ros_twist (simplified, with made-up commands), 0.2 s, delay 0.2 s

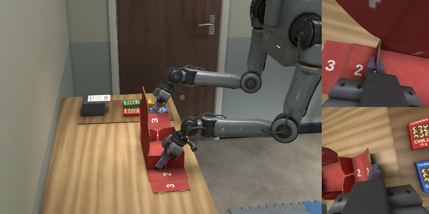R 540 -249 83, 51 17 -84, -2 -98 -20, 0. L 560 114 25, 59 1 -81, 2 -100 1, 7. Base. Camera 753 1520 948, -13 -90 -42, -99 14 1

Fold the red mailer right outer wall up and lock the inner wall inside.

right_twist: {linear: {x: 0.006, y: 0.205, z: 0.098}, angular: {x: -0.33, y: -0.06, z: 0.04}}
right_gripper: {position: 0.040}
left_twist: {linear: {x: 0.000, y: 0.000, z: 0.000}, angular: {x: 0.00, y: 0.00, z: 0.00}}
left_gripper: {position: 0.000}
cmd_vel: {linear: {x: 0.000, y: 0.000}, angular: {z: 0.00}}
